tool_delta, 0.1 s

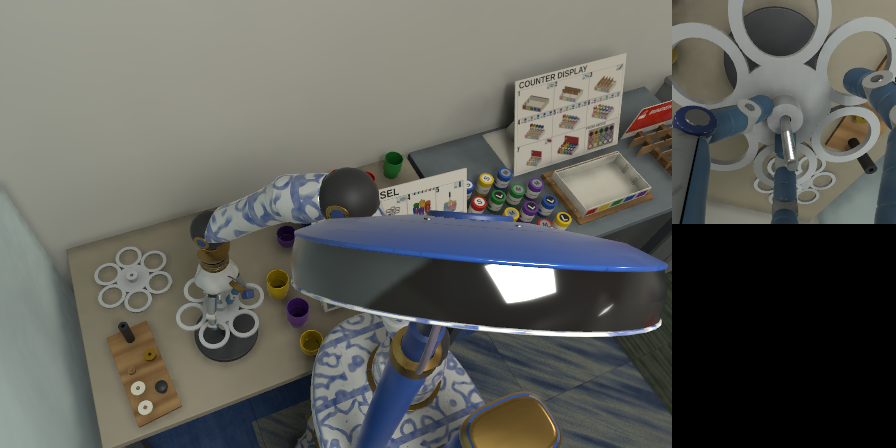R -180 1131 569, 0 99 -10, -92 -4 -39, 47, tips 0 -18 146, 50 28 149, -16 11 146. Base. Camera 1298, 6 82 57, 100 -7 0

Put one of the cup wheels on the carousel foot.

R499500513502496500489t500506498i507504498m507494496 B500500500
